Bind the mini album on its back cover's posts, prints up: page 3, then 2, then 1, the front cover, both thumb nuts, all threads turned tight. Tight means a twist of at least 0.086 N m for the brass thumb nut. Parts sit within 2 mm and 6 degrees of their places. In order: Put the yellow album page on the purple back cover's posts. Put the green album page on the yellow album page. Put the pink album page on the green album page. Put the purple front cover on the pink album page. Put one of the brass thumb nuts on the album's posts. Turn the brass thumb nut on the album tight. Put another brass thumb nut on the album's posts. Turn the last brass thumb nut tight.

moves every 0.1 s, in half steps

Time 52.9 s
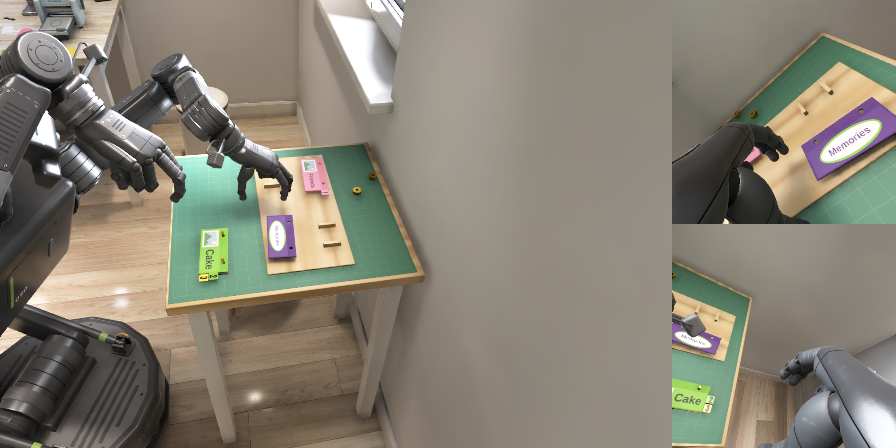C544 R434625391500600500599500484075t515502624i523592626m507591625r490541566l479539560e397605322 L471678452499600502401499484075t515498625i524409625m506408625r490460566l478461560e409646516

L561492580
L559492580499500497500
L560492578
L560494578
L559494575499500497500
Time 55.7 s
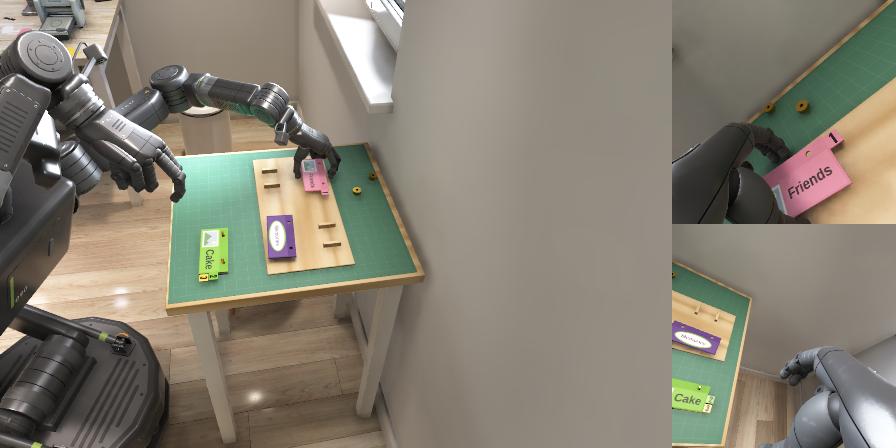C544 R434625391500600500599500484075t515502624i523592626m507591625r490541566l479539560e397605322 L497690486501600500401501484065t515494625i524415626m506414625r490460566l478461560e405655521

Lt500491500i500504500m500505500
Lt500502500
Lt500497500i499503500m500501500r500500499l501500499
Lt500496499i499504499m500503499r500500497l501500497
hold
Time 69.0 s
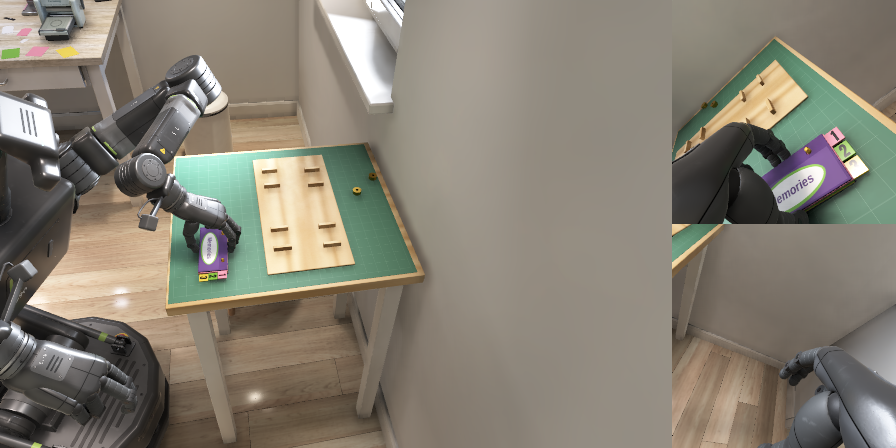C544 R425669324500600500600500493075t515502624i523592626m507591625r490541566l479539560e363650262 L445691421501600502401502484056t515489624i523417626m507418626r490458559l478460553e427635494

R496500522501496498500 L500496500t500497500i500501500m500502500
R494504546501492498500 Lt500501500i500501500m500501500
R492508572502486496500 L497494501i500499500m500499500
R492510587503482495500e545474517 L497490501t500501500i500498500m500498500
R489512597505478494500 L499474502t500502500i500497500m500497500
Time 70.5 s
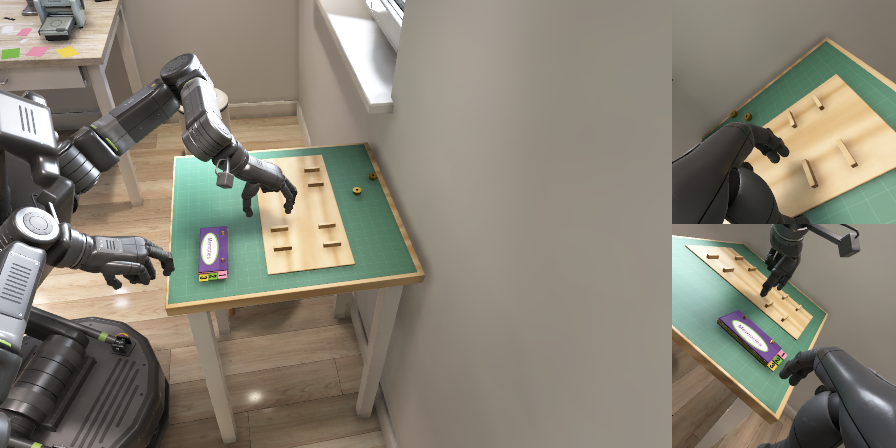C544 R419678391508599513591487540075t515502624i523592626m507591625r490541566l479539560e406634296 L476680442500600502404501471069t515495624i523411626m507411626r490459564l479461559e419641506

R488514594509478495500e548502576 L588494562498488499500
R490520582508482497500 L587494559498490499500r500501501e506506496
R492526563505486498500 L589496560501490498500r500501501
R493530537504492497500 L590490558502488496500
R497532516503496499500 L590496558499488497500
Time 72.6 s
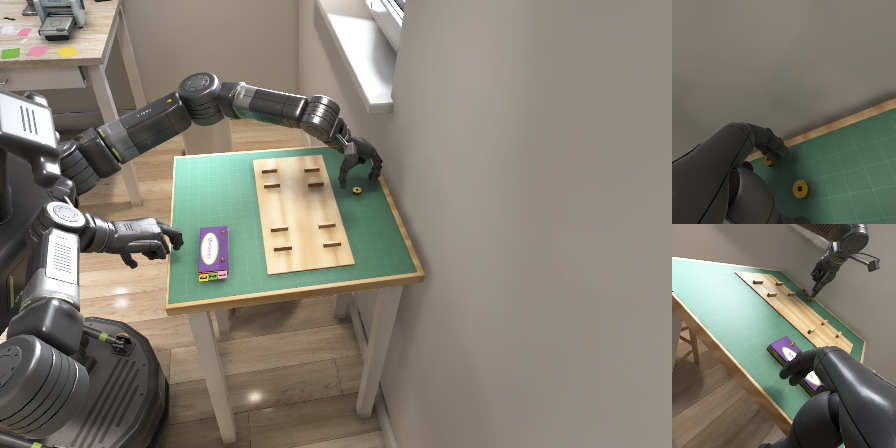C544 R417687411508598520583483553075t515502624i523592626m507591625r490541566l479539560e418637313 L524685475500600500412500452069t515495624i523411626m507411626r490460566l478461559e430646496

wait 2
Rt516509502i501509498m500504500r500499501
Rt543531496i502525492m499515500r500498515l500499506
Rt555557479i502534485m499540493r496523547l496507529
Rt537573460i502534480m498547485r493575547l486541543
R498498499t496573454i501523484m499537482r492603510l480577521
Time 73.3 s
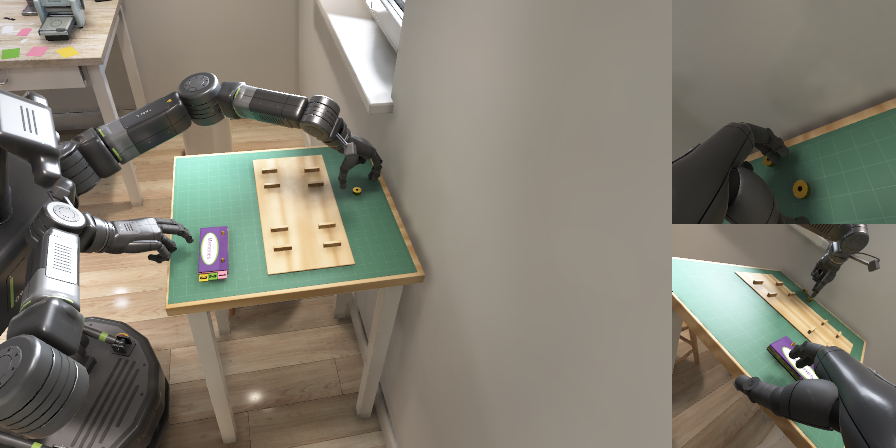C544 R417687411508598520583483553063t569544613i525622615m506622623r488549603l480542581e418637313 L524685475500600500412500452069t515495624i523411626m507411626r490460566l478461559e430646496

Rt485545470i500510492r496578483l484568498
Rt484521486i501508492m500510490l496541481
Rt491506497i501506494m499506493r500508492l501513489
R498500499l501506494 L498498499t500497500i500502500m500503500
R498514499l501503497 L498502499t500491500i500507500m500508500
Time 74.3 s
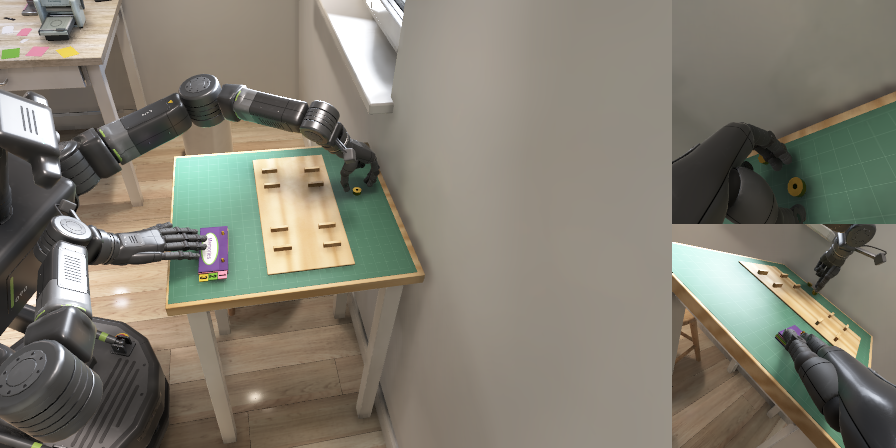C544 R417696411508598520583483553030t555604575i527643597m504654602r482645597l460623585e420643314 L524688475500600500412500452046t515483624i523423626m507423626r490460566l478461559e430648496

R496520498 L498510499t500496500i500506500r500500501
R499516497 L498510499t500499500i500502500m499500500
R501514498 L498510499t501493499i500503499m500502499r500500498l501500499
R498514499m500501499 L496510498t500501500i500501500m500501500r500500499l501500500
R498516499m500500499 L496506498t500497500i500503500m500503500r500500499
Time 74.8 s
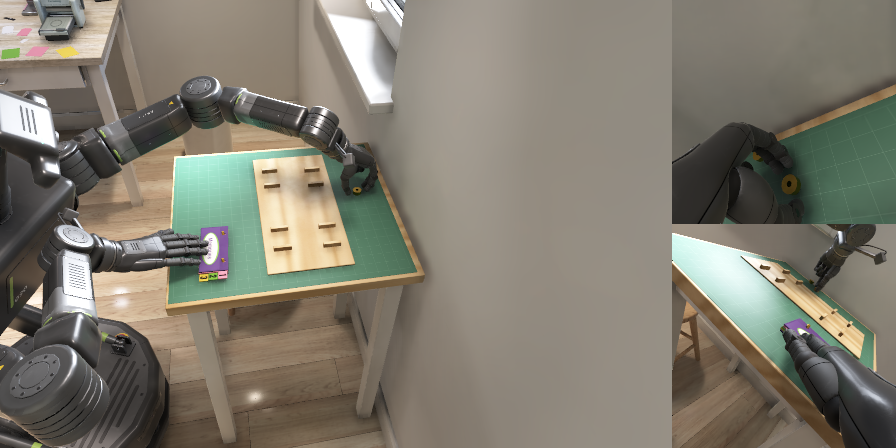C544 R417701411509598520583482553031t555604575i527643597m505656599r482646595l460623585e421646315 L524692475500600500412500452035t515478624i523428625m506428625r490460565l479461559e430649497

R498518499 Lt500500501i501500500m500500501r500500501
Rm500498502r500498503 Lt500499500m500499500
Rm499496504 Li500499500m500499500
hold
Rm499495505r499495506
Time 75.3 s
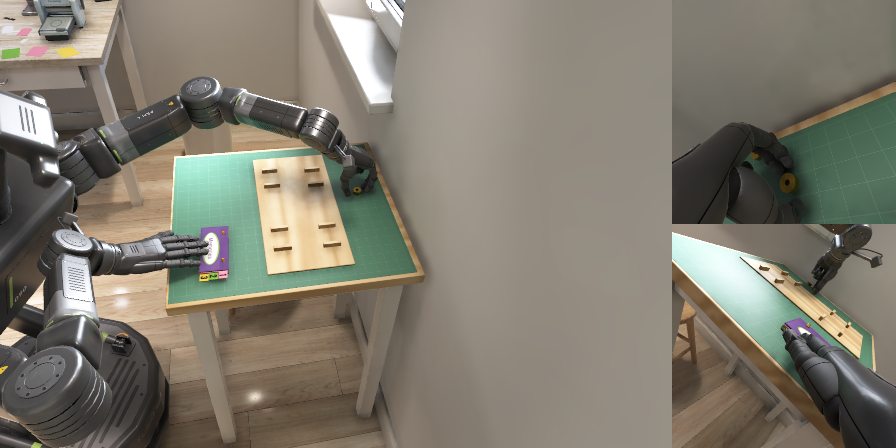C544 R417702411511597521582479553031t555604575i527643597m505656598r483648594l460623585e422648315 L524692475500600500412500452035t515478624i524428625m506428625r490460566l479461559e430650497

R496510498m499495505r499495506
R496512498m499495505r499495507
R495514497m498495505r499494507
Rm498495504r499493508
Rm498496503
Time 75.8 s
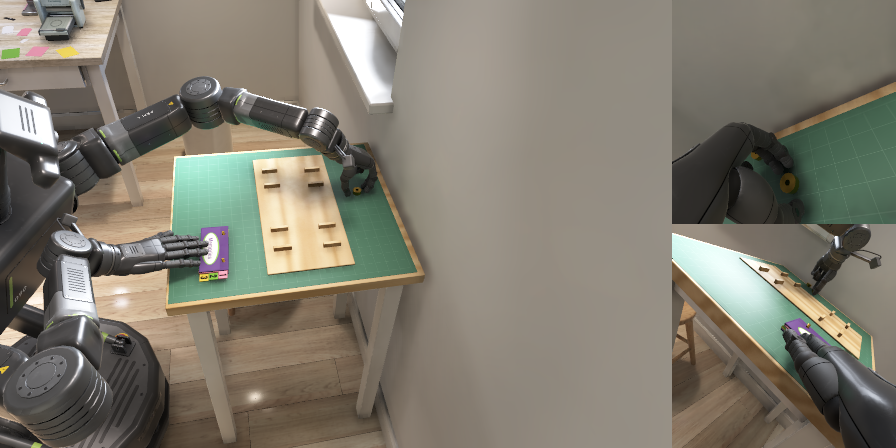C544 R417702411512597522582478553032t555604575i527643597m505657598r482648594l460623585e422648315 L524692475500600500412500452035t515478624i524428625m506428625r490460566l479461559e430650497

Rm499497501
Rm499495504r499492509 L498496499
Rm499492507r499491510 Lt500497500i500503500m500503500
R496512498m499494507r499490511 Lt500492500i500508500m500509500
R495514497r499490511 Lt500488500i500512500m500512500
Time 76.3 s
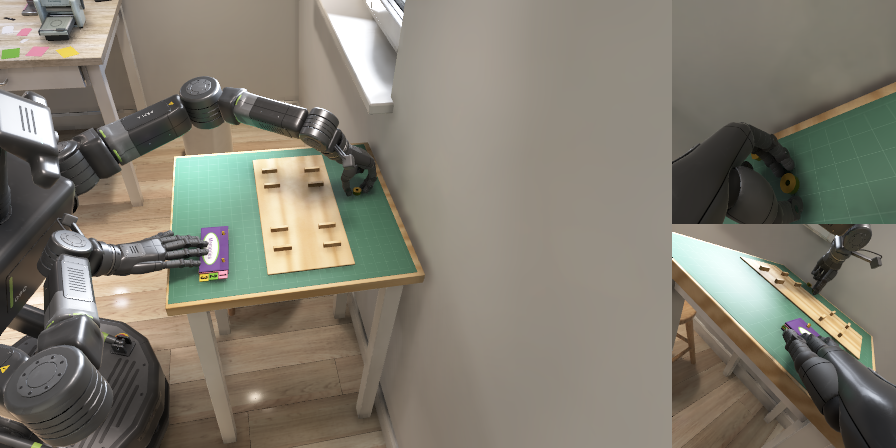C544 R417702411512597521582478553031t555604575i527643597m504655597r482648594l460623585e422648316 L524692475500600500412500452024t515473624i524434626m506434626r490460566l479461559e430650497

Rm499495507 Lt500489500i500511500m500508500
Rm499494508r499489511 Lt500496499i500503499m500503499r500500499
R495514497r499489512 Lt501490496i499503498m500504497r500500497l500500498
Rm499493509r500488513 Lt502485494i499505497m499507496
Lt501489497i499505499m499505498r500500497l500500497
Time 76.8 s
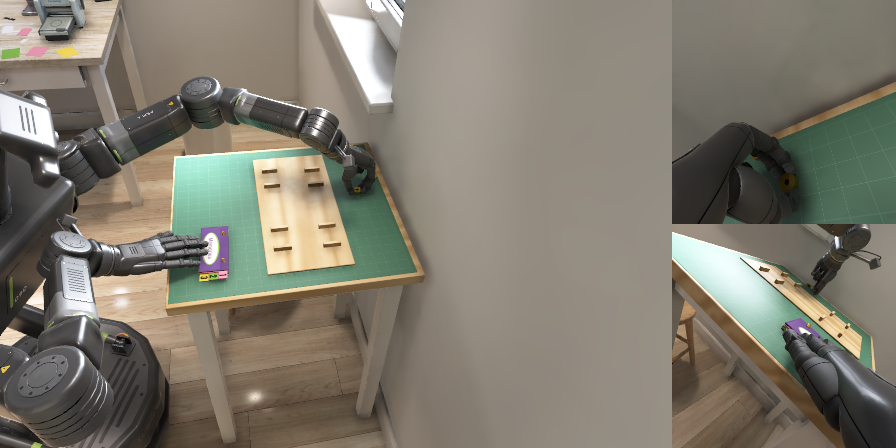C544 R417702411513597522582477553031t555604575i527643597m504656598r482648594l460623585e422648316 L524692475500600500412500452014t515467623i524438625m506438625r490460564l479460557e430650497

Rm499491510r500486514 Li499506499m500506498r500500497
R495516497 Lr500500497l501499498
Rm499493508r500486514 Li499506498r500500497l501499498
Rm500493508r500486514
Rr500485514 Lt501489497i499505498r500500497l500500498
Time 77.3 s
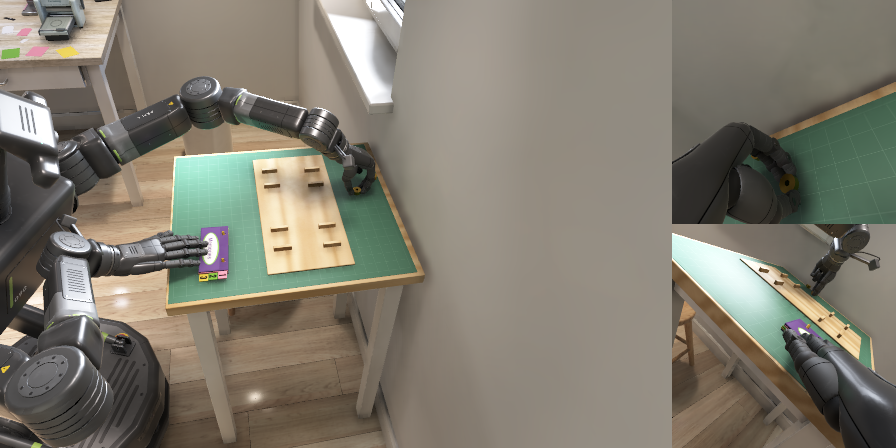C544 R417702411513597522582477553031t555604575i527643597m504655599r482647595l460623585e422649316 L524692475500600500412500452014t515468624i523439625m507438625r491460560l479459554e430650497

Rm500493509r500485515 L498492499
Rm499492509r500484515 L498474499r500499498l500500498
Rm499491510 L497454496
Rr500483516 L488444492500496500500
Rm500490511 L477446487500490500500r499499499l500499499e496474494
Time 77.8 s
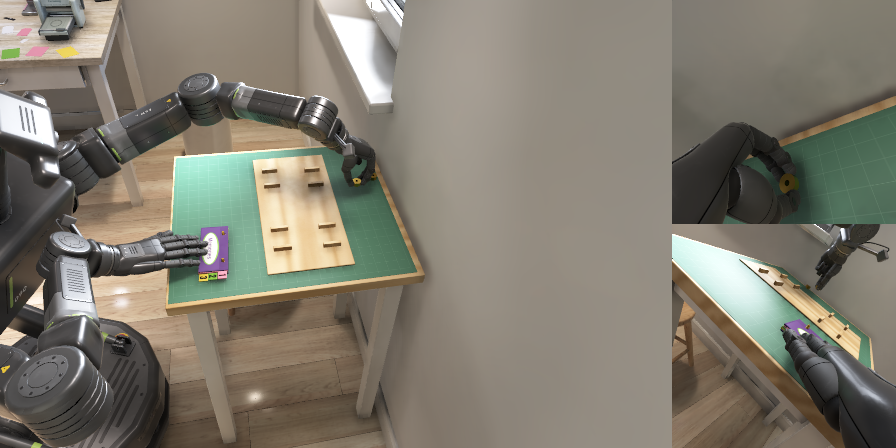C544 R417702411514597522582476553031t555604575i527643597m504655600r482646596l460623585e422649316 L523683474501600500413500450014t515468624i523439625m507438625r491459557l479459552e430647496

L458462476500482500500e494474499
R495516497 L440480464500472500500e491482505
Rr500483516 L422492454500466500500t501488497m499506498r500498499e492484503
L413496450500462500500t501486495i499506498m499507497e494482499
L408498447501458503500t501484495i499507498m499508497
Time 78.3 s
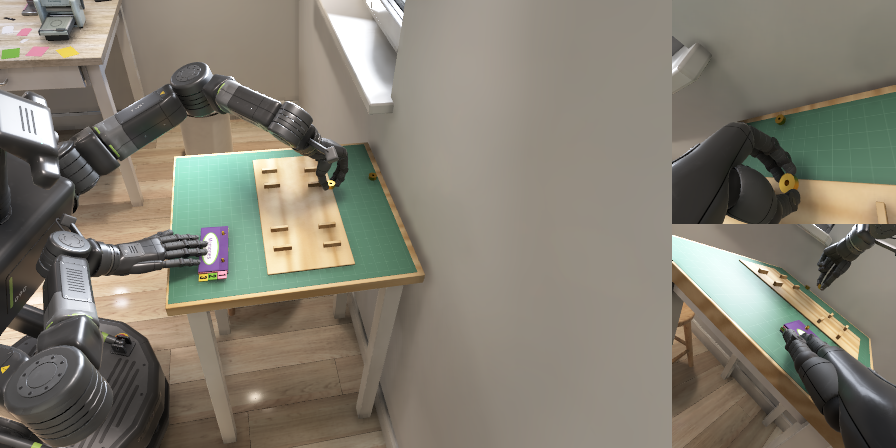C544 R417702411514596522582476552030t555604575i527643597m504654601r483645597l460623585e422648316 L505680464501600500431501428014t515467624i523439625m506438625r490457556l478458551e427641498

L406498446501458503500
L407500444499458502500e504474478
R495516497 L407500444499458502500e500454469
Rm499490509r499483515 L407498444499458502500e494440462
L407496444499458502500e495440455
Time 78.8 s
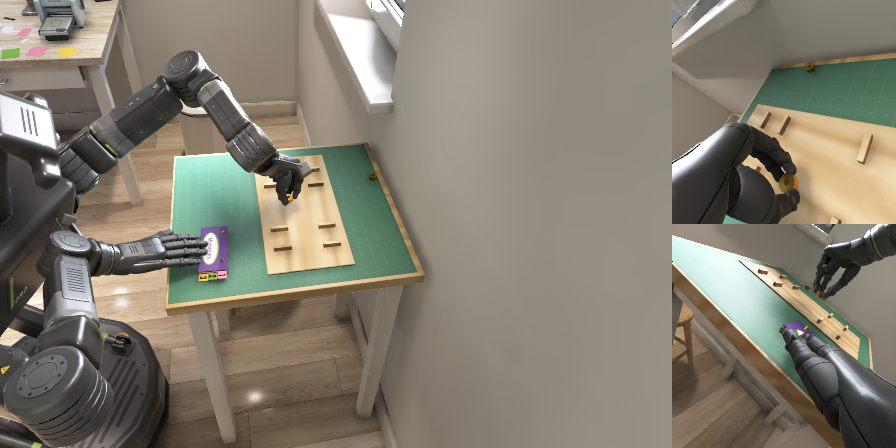C544 R418701411514596522582476552030t555604575i527643597m504653602r483644598l460623585e422648316 L481680450501600500462500407013t515467624i524439625m506438625r490457556l478459551e426632492

R493518497m499491509r499484514 L407498444499458502500e494444453
Rm499490509 L407498444499458502500e497452452
R494518495 L407500444501458503500e494452448
Rm500491509r499485513 L408500447499458502500e496460449
L415502450499462502500e498472457
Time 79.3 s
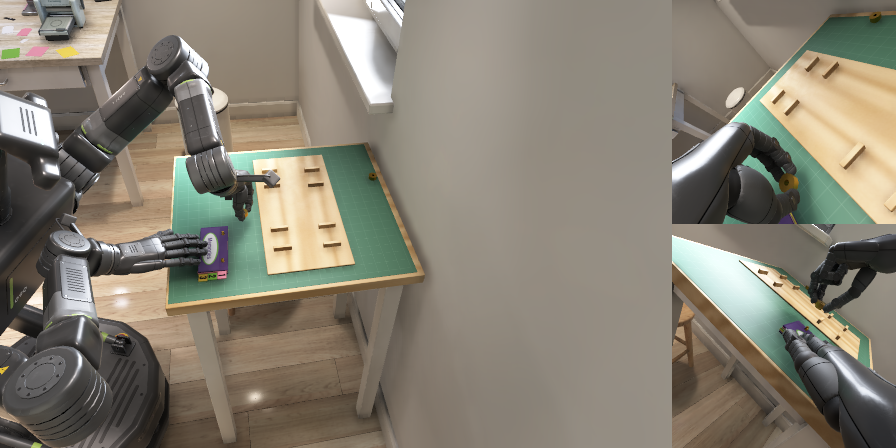C544 R418701411514597522582476553029t555604575i527643597m504652602r482644599l460623585e422648315 L457680436502600500498500400013t515467624i524439625m506438625r490457556l478459551e424619480

R495516497m499492509r499486513 L429508459498468504500e497474461
Rm499491510r499486512 L454516471498478504500e494476466
Rm499492509 L475520483499488502500e498486477
Rr499487512 L490514493t501488496
Rm499492508r499487512 Lt501490497i499505498m500506497
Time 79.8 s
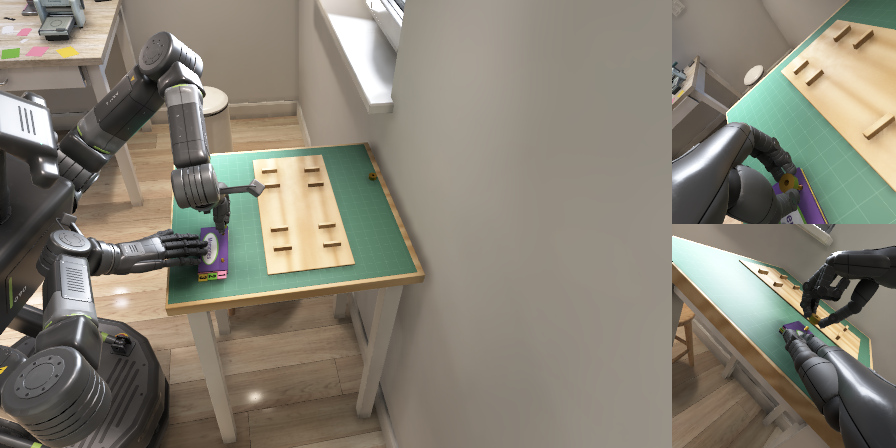C544 R418701411513597522582477553030t555604575i527643597m504653603r482644599l460623585e422648315 L449684431500600500512500401013t515467624i524439625m506438625r490457556l478459551e423614473

Rr499488511
hold
Rm499493507 Lm500506498
hold
Rr499488511
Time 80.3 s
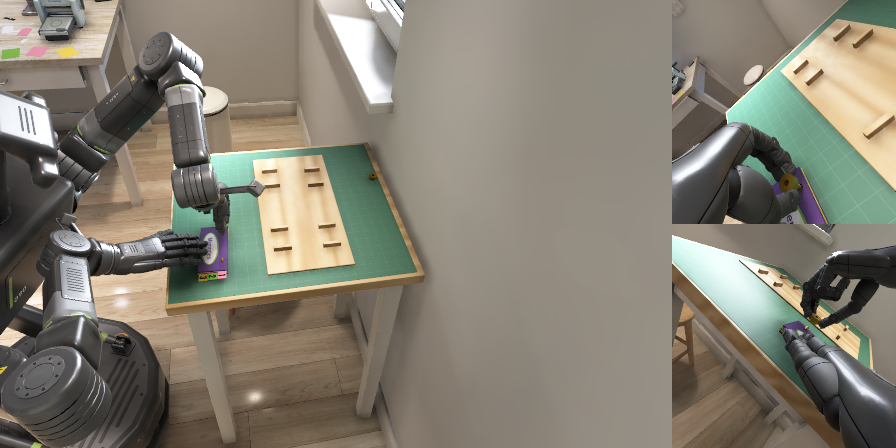C544 R418701411513597522582477553030t555604575i527643597m504653603r482644598l460623585e422648315 L449684431500600500512500401014t515468624i523439625m506438625r490457556l478459551e423614473

L500500500
Rr499489510
hold
Rm499493507
hold
L499502502
L499510502
Rr499489510 L499512502
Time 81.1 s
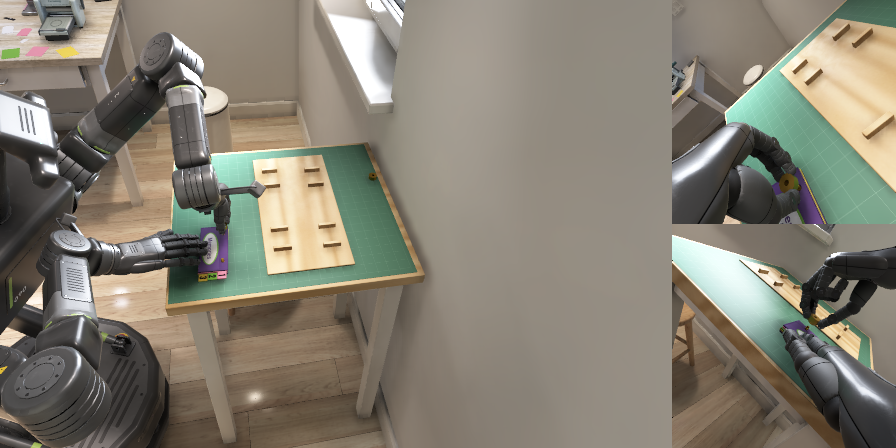C544 R417701411513597522582477553030t555604575i527643597m504653602r482644598l460623585e422648315 L449685431500600500512500401014t515468624i523439625m506438625r490457556l478459551e424615473

hold
hold
Rm499492507
Rr499489511
R495516497 L498500499
Rm499493507r499489511 L498502499
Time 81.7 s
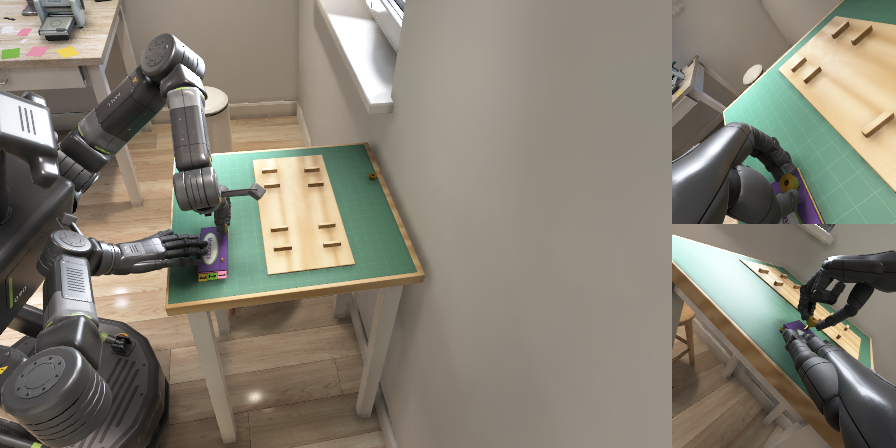C544 R417701411513597522582477553030t555604575i527643597m504653601r482645597l460623585e422648315 L449686431500600500512500401014t515468624i523439625m506438625r490457556l478459551e424615474

Rm499494507r499489511 L500506500
L500508500
Rm499493508r499489511 L498508499
Rm499491509
R495516497m499491509 Lt500489497
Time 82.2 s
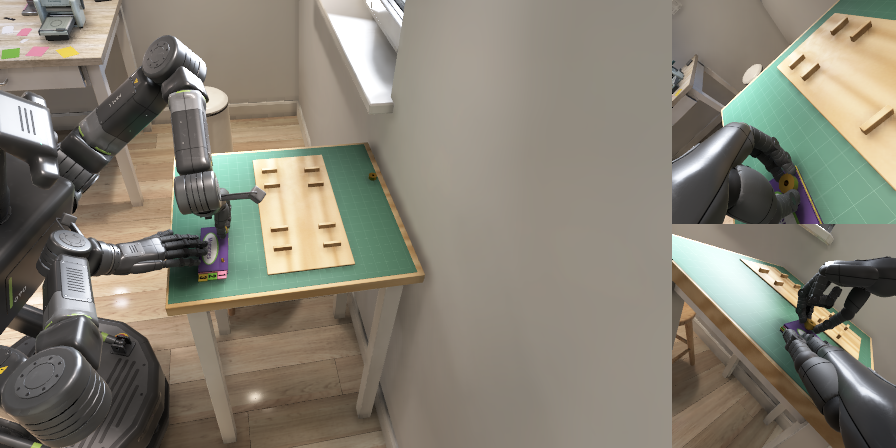C544 R417701411513597522582477553030t555604575i527643597m504654601r482645597l460623585e422648315 L449688431500600500512500401014t515468624i523439625m506438625r490457556l478459551e425616473

Lt500487496m500507497
Lt500489497m500506498
Rm499491509 Lt501485495i499506498m500508497
L500500500500502500500t501484495
Rm499491510 L500500500500506500500i499507499m500509497
L500498500500512500500
Rr499488511 L500498500500524500500t502481494i499508498m500510496
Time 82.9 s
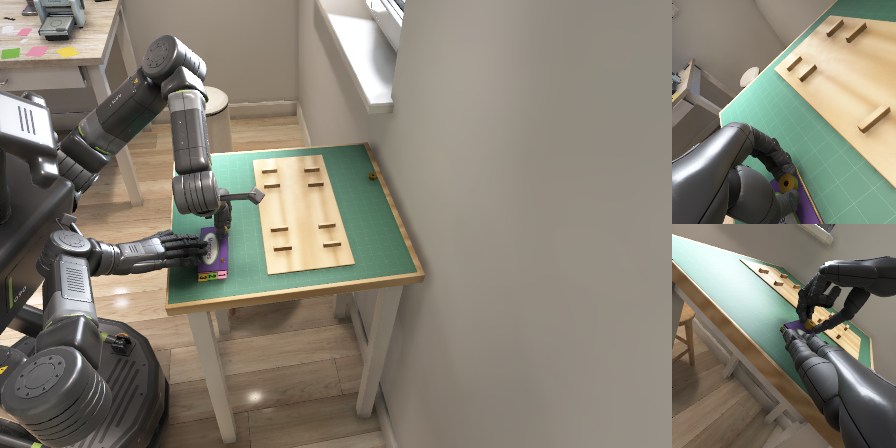C544 R417701411513597522582477553030t555604575i527643597m504654601r482645597l460623585e422648315 L449688431500600500508500400013t514468624i523440625m506438625r490457556l478459551e425616474

L498500499500542500500t502478492i499509497m499511495
L498500499498564499500t502483494i499506497m499509496
L498500499498586499500e481504544
L497500501500600500500t502482494i498507498
L497500501500606500500t502480493i499508498m500510496e483538581
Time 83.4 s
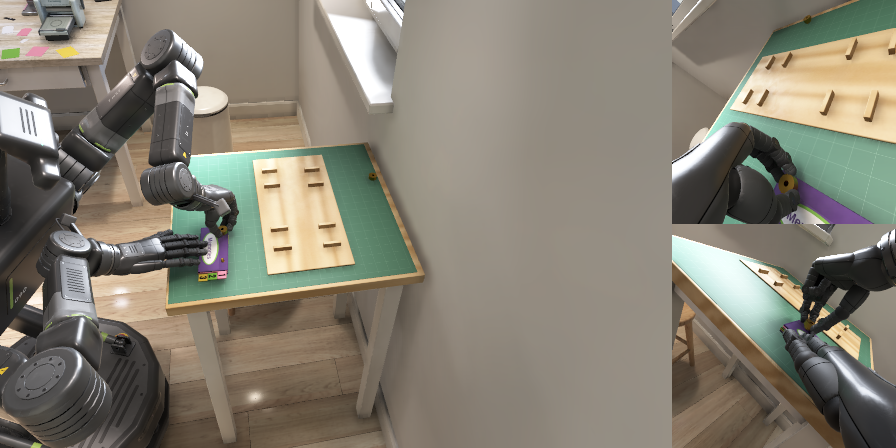C544 R417701411513597522582477553030t555604575i527643597m504654602r482645597l460623585e422648315 L449688431500600500447500415013t515468624i523440625m506439625r490457556l478459551e421617483

Rm499491509 L497500501500606500500t502477491i499509497m500511495e489566597
L497500501500606500500t502476491i498510496m500512495e483584605
L497500501500606500500e473600607
L499500502500606500500
Rm499491509 L499500502500604500500
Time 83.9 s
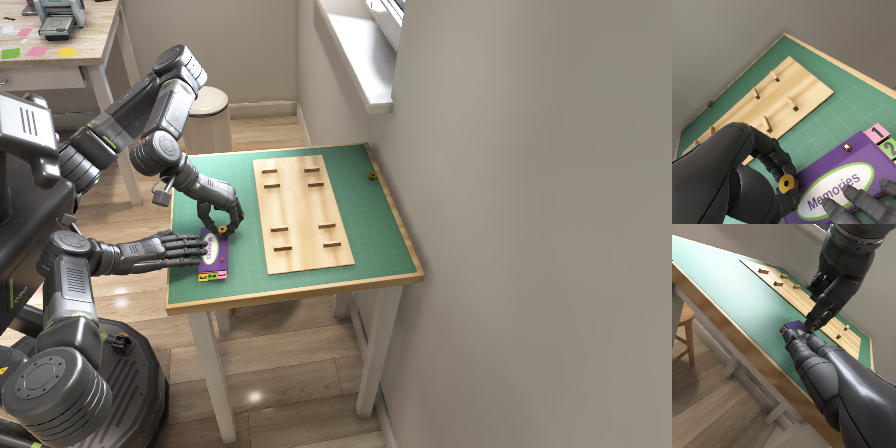C544 R417701411513597522582477553030t555604575i527643597m504654602r482645597l460623585e422648315 L448688431499600500401499486013t515467624i523440625m506439625r490457556l478459551e415638509

L499500502500602500500
L499500502498600499500e445558555
L501500503498598499500
L501500503499596502500
Rr499489511 L501500503499596502500
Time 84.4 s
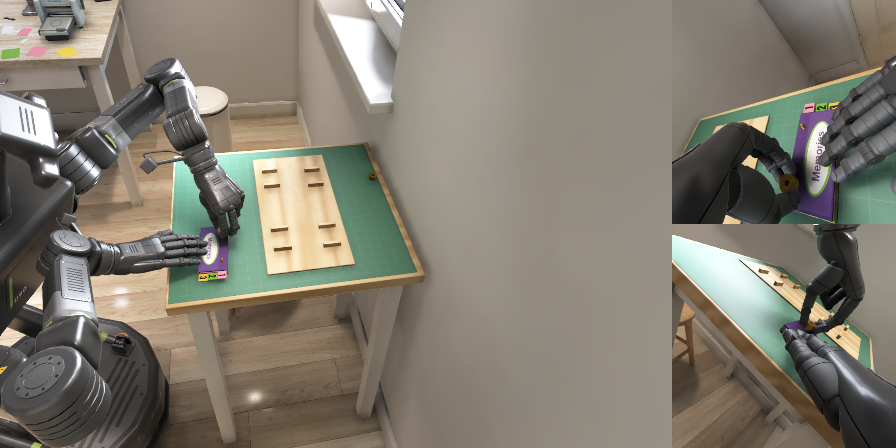C544 R417701411513597522582477553030t555604575i527643597m504654602r482645597l460623585e422648315 L448688431500600501435500576013t516467624i523440625m506439625r490457556l478459551e403652521

L502500501499596502500
L502500501499600502500
L502500501499604502500
Rm500490510 L502500501499606502500t499478491
L503500499499608502500
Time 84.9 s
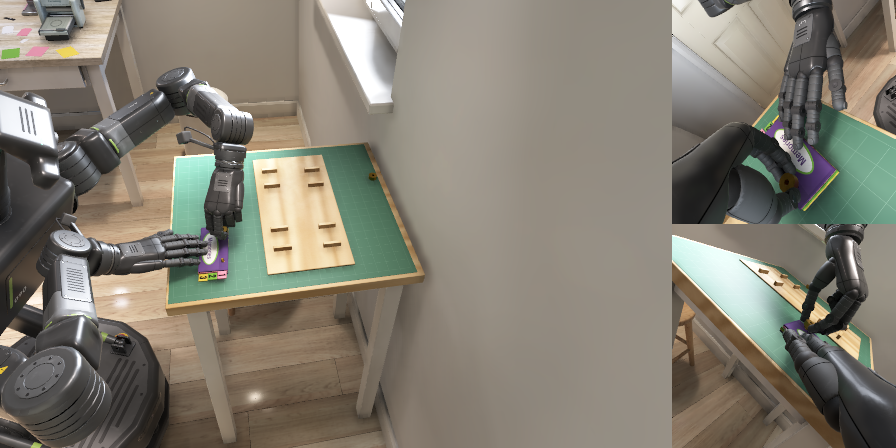C544 R417701411513597522582477553030t555604575i527643597m504654602r482645597l460623585e422648315 L448688432501600500521500598012t516466624i523439625m506438625r490457556l478459551e413655516

L503500499501608503500
L503500499501606503500e572494428
L501500498502608501500e565484425
L501500498502608501500
L502500496502606501500e553488423
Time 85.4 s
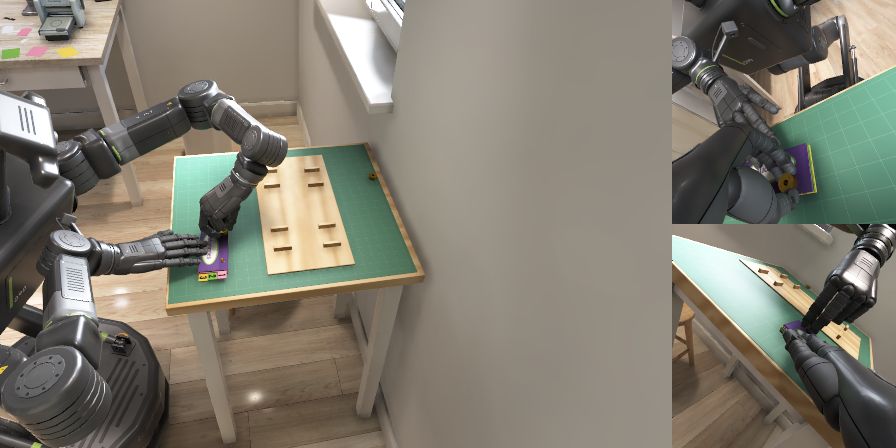C544 R417701411513597522582477553030t555604575i527643597m505653602r482645598l460623585e422648315 L449688432501600499593499537012t514466624i523439625m506438626r490457556l478459551e430653499

L502500496502606501500e540466426
Rm499490510 L500500496502606501500e521424428
Re502508496 L500500496504604500500e503396430
Rr498489510 L499498497504588500500e493408441
L499500497502564501500e491438458
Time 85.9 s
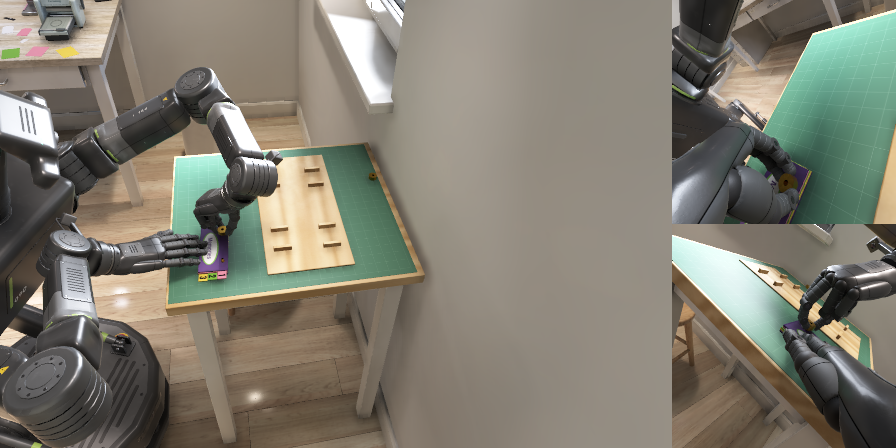C544 R417701411513597522582477553030t555604575i527643597m504653602r482645598l460623585e422648315 L449688431501600499590499455012t514466624i523440625m506438625r490457556l478459551e433635482

L498500499502534501500t501481493i499509497m499512494
Lt501484494i499507498m500511495
L498500499500502500500t502481493i499508498
Lt502478492i499509497m500512495
Lt502477491
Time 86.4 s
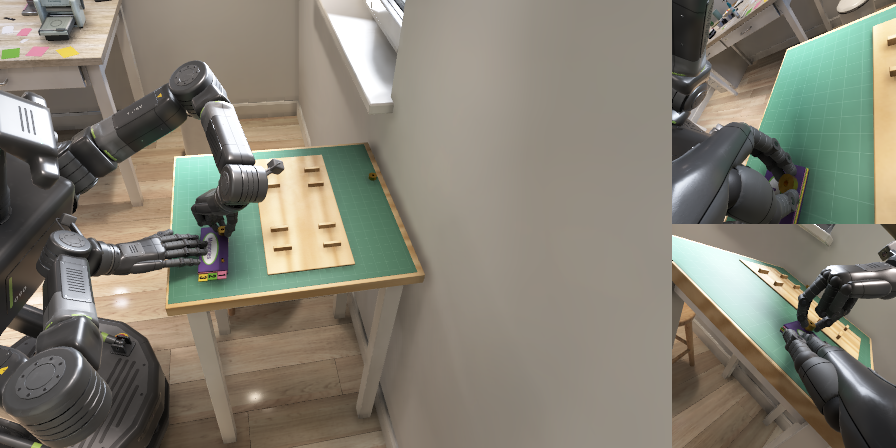C544 R417701411513597522582477553030t555604575i527643597m504653602r482645597l460623585e422648315 L449688431500600500577500437013t514467624i524441625m507438625r490457556l478459551e433632480

Lt502482494i499507498m499510496
Lt501494499i499502500m500503499
L498498499500496500500t500501500i500499500m500499500
Rr499490511 L498498499500490500500t500501500i500498500m500499500
L501498498500482500500t500501500i500498500m500498500
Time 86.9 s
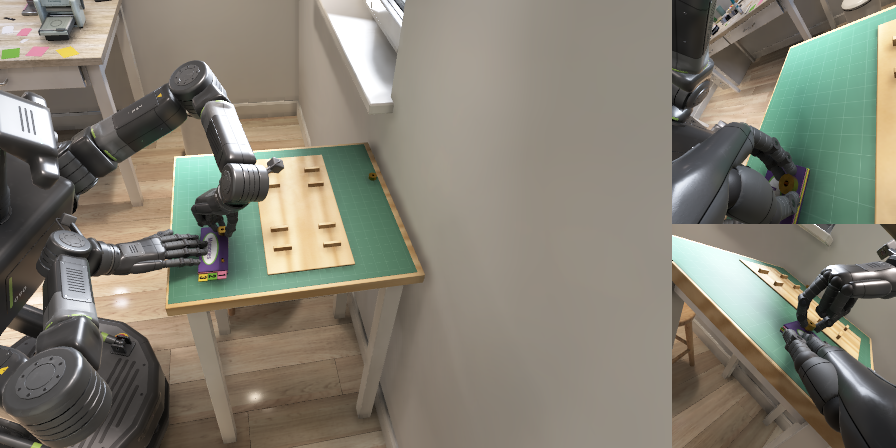C544 R417701411513597522582477553030t555604575i527643597m504654602r482645597l460623585e422648315 L449688431500600499580500440017t514469624i524439625m507436625r490457556l478459551e433632480

L500498500500466500500t500502500i500497500m500498500
Rr499488511 L498498499500446500500t501504500i500495500m500496500r500501501l500501501e492500516
Rr499487512 L498498499500424500500t501504500i500495500m500496500r500501502l501502503
Rr499488511 L499496502500406500500m500498500r500502506l500502505e480502541
Rr499490509 L499496502500396500500r500501504
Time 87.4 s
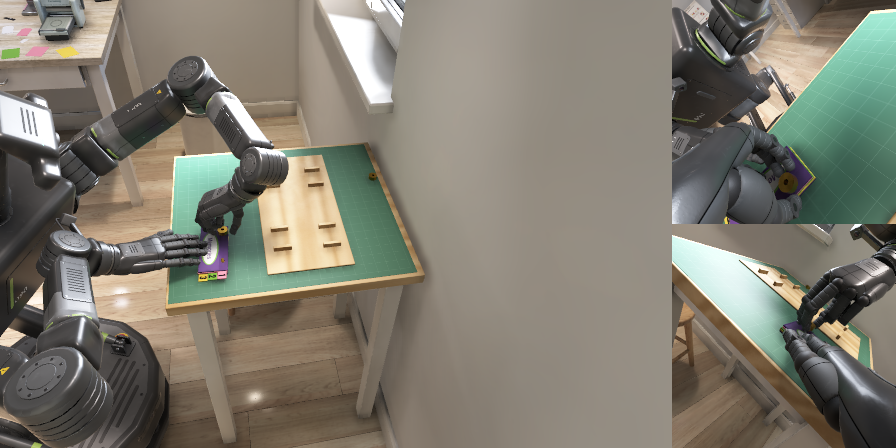C544 R417701411513597522582477553030t555604575i527643597m504653602r482644598l460623585e422648315 L449688432500600500600500500026t515473624i524433625m507432625r490459560l478461555e430633487

Rr499490509 L499498502500394500500r500501506e470530572
R495518497 L497500501499394502500r500501505l501500502e465548583
L497498501499396502500r500501503e456548583
L497496501500394500500r500500502l500500502
L498498499500394500500l500500502e438532574
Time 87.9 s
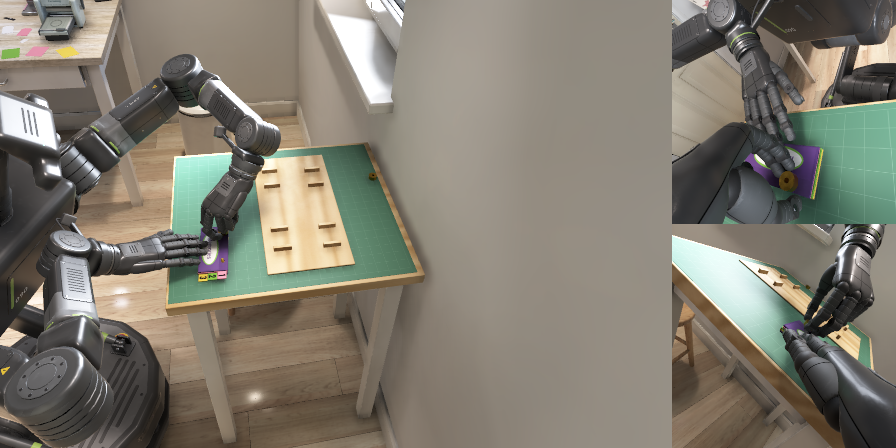C544 R417701411513597522582477553030t555604575i527643597m504653602r482645597l460623585e422649315 L449688432500600500557500582026t515474624i524433625m507432625r490460566l479461558e419641507

Rm500490510 L498498499500394500500
L498498499500396500500e439532557
L496498498500400500500
L496498498498402499500
L496498498498406499500
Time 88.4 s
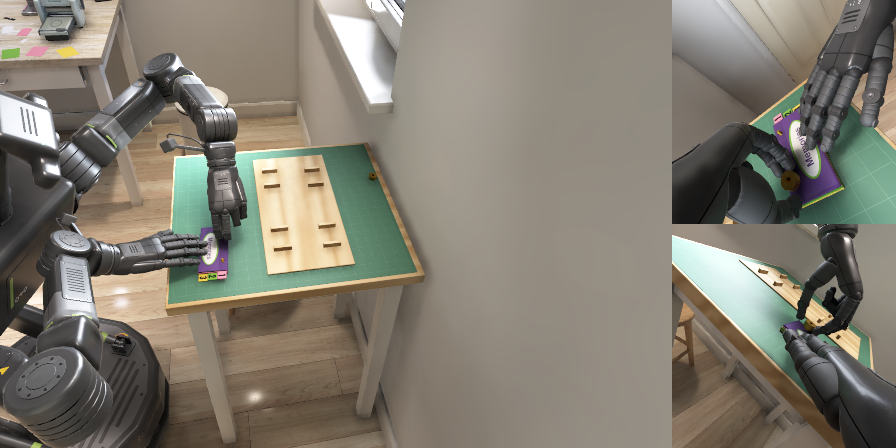C544 R417701411513597522582477553030t555604575i527643597m504653602r482645597l460623585e422649315 L449688432500600500469500595026t515474624i524433625m507432625r490460566l479461559e403648520

Rr499490510 L496498498500410500500e481504511
L497498496501410503500e507510499
L499498497499410502500e522508491
Rr500490510 L501500498500406500500e538492476
L499498497500400500500e556474458
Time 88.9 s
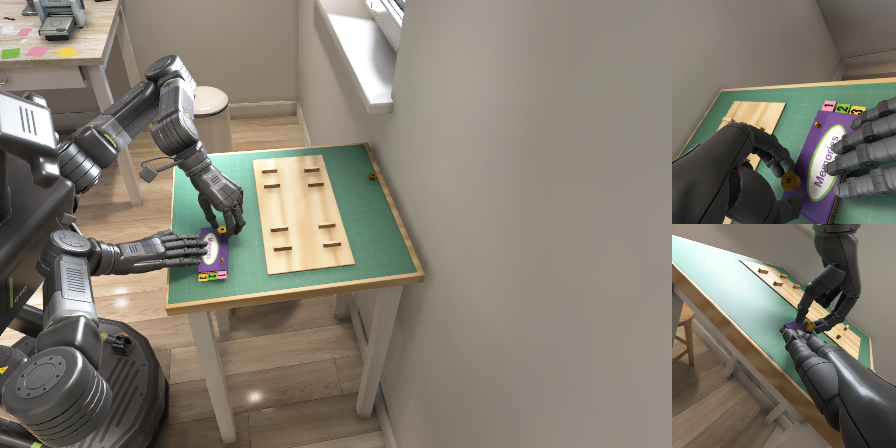C544 R417701411513597522582477552030t555604575i527643597m504653602r482645597l460623585e422649315 L448688432500600500409500541026t515474624i524433625m507432625r490460566l479461559e405648520

L500498496500396500500
L500496496500394500500
L499500497502394501500e567430403
L499498497502392501500e556426398
L501498498502392501500
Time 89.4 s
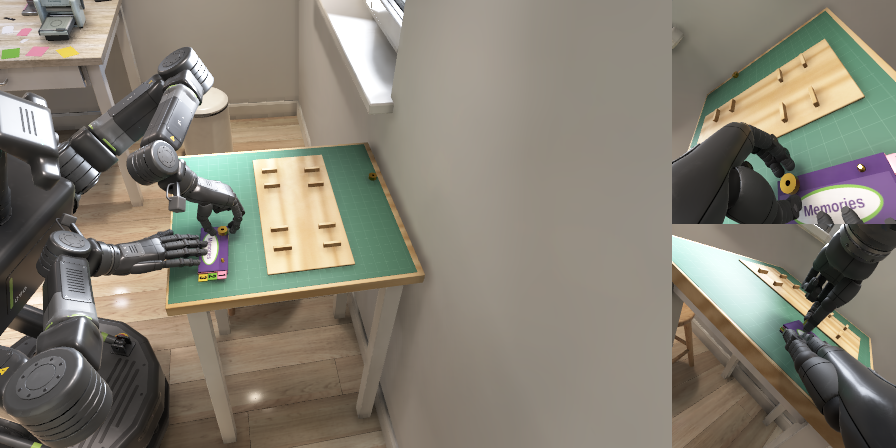C544 R417701411513597522582477552030t555604575i527643597m505653602r483645597l460623585e422649315 L448688431500600499410500457026t515474624i524433625m507432625r490460566l479461559e421634500

L500498500502392501500e534444406
Rr499490510 L498500499501392503500e517440413
Rm499490510 L498496499502392501500e506442419
L501498498502398501500e503458433
L503498499502416501500
